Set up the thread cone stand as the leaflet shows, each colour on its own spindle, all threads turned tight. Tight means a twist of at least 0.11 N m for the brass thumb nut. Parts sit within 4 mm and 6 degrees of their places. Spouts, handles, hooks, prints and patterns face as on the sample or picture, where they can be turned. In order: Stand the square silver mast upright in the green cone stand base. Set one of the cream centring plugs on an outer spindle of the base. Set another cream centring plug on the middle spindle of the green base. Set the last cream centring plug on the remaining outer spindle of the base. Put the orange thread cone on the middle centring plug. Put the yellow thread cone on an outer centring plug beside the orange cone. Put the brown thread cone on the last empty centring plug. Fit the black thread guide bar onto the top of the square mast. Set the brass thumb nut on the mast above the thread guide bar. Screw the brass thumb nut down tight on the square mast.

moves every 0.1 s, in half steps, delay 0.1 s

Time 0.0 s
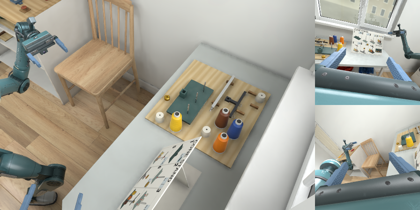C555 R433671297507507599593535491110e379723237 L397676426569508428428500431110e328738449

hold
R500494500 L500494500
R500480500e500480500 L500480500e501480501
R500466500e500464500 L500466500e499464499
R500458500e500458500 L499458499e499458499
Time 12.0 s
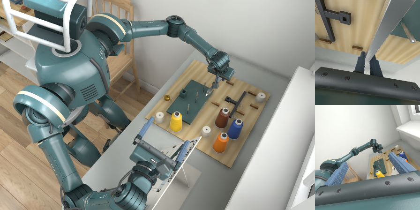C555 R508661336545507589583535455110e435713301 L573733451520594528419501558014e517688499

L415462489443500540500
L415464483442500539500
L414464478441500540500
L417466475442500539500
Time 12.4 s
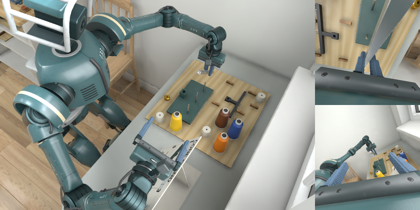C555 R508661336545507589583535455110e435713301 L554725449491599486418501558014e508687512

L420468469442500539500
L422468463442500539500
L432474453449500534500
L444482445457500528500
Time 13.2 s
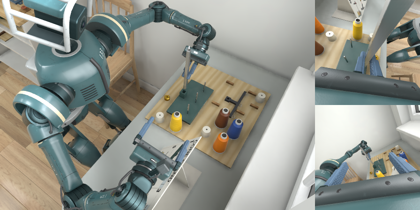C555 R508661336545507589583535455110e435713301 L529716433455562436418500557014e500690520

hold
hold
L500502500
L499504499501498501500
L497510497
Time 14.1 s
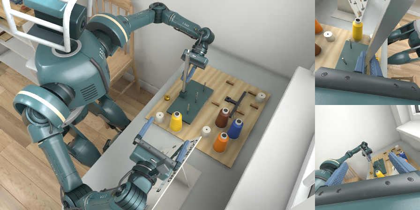C555 R508661336545507589583535455110e435713301 L528720432455562435417499557014e499691520

L501528499
L500526500501500499500
L500522500
L500518500
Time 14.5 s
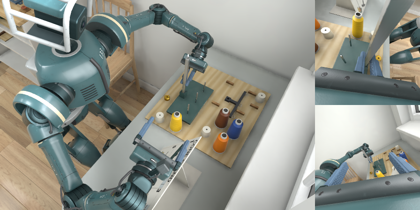C555 R508661336545507589583535455110e435713301 L528726432456563436418499557014e499692520

L501510501
L501504501
hold
hold
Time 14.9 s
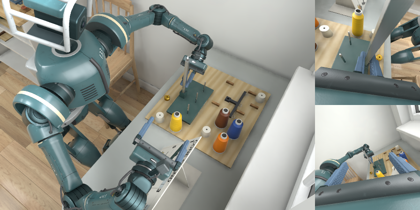C555 R508661336545507589583535455110e435713301 L528728432455562436418499557014e499693520

L500504500501500499527
hold
hold
L500500500500500500500
hold
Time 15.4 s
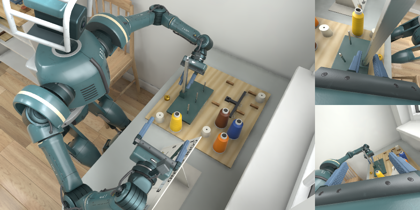C555 R508661336545507589583535455110e435713301 L528728432456563436418499557039e499693520

hold
hold
hold
hold
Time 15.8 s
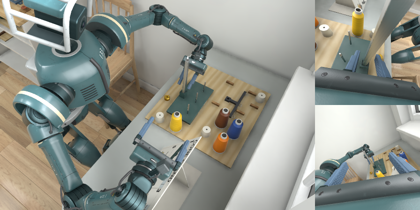C555 R508661336545507589583535455110e435713301 L528728432456563436418499557041e499693520

L503488506500498500500
L512474514500496500517
L531458526501486499500
L552450538503472500500
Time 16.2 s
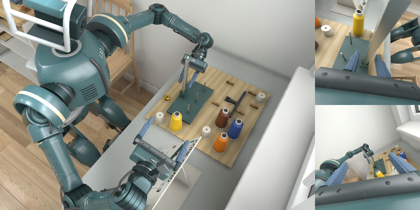C555 R508661336545507589583535455110e435713301 L530724434458563435416500554050e498690522

L579458538503456500500
L600472533504442498500
L613490526506436500500
L621500517506432500500e506494497
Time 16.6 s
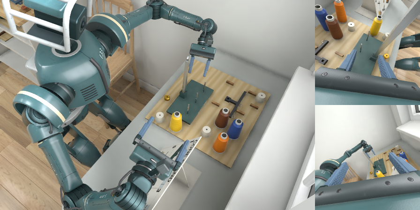C555 R508661336545507589583535455110e435713301 L549717441484565426402499520058e496686524

L625512510506432500500
L625520507506432500500
L625528501506432500500
L623532497506432500500
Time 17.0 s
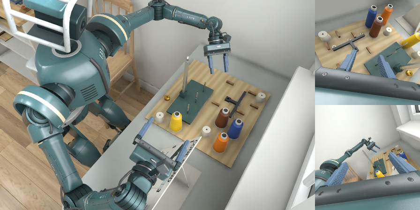C555 R508661336545507589583535455110e435713301 L577720443521569431405499470058e502688519

L623534491507432501500
L621538490506430503500
L617542483504430501500
L611544475504432501500
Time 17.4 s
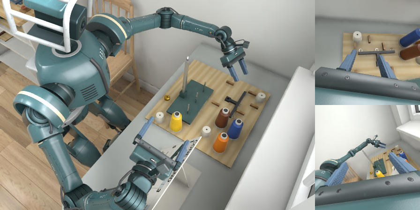C555 R508661336545507589582535455110e435713301 L603727441551572453433500426058e513692504

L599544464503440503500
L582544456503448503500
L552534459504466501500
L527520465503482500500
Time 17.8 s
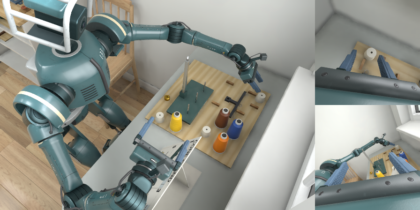C555 R508661336545507589582535455110e435713301 L623736433564574479468500405058e522694478

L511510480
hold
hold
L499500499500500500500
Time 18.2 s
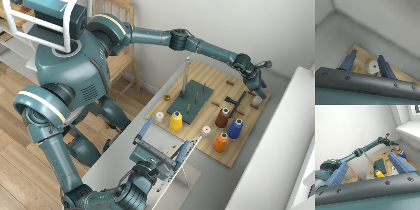C555 R508661336545507589583535455110e435713301 L626738429565574482473501404058e523694474

hold
hold
L497494494500508497500
L491488486497520494500
L485486478495534490500
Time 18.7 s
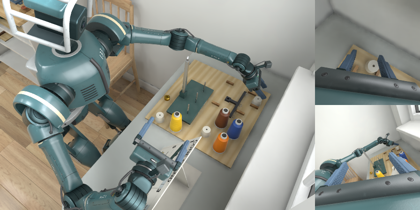C555 R508661336545507589583535455110e435713301 L624737428565572477466501406058e523694476

L479488472494542489500
L481494477495536490500
L487502485497524494500
L494504492497512497500
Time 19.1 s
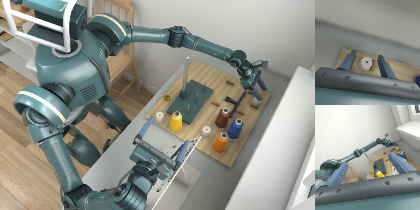C555 R508661336545507589583535455110e435713301 L620736423562567458443501418058e521697482

hold
hold
hold
L500506500
L499516499
